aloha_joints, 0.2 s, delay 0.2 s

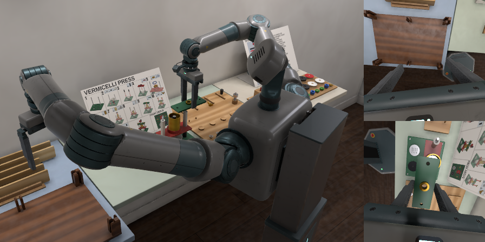R joints 115 40 -106 118 -72 82 -4, 516 -180 213, -1 0 -100, 98 -22 -1, 60. L joints -16 123 20 97 122 -88 17, 501 520 340, 0 0 -100, 0 -100 0, 128. Torso joints 677. Base. Camera -373 969 1080, 52 -65 -56, -77 -64 3
[-0.278, 2.150, 0.358, 1.697, 2.123, -1.527, 0.301, 1.00, 2.012, 0.702, -1.857, 2.052, -1.265, 1.432, -0.070, 0.47, 0.677, 0.000, 0.000, 0.000]

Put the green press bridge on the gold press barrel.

[-0.276, 2.149, 0.357, 1.700, 2.124, -1.528, 0.303, 1.00, 1.973, 0.546, -1.841, 1.920, -1.265, 1.406, -0.048, 0.40, 0.677, 0.000, 0.000, 0.000]
